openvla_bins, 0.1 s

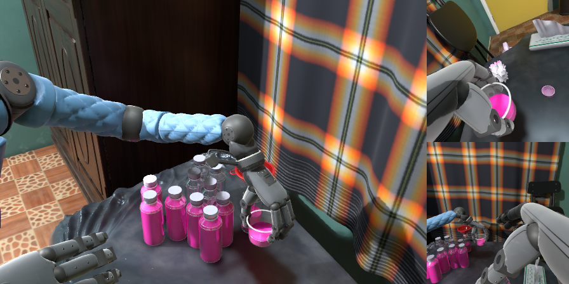R -188 154 510, 9 16 98, 91 -42 -2, 96, tips 17 -13 122, 29 106 123, 6 107 125, -18 107 121. L 104 190 920, -10 91 40, -78 -32 54, 53, tips 17 -11 124, 26 -78 124, 6 -83 125, -15 -76 121. Camera 791, 0 -85 -53

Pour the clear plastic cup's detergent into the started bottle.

128 128 128 128 128 128 255 128 128 128 128 128 128 128 128 128 128 128 128 132 110 124 128 139 133 102 128 128 128 128 128 128 128 128 128 128 128 128
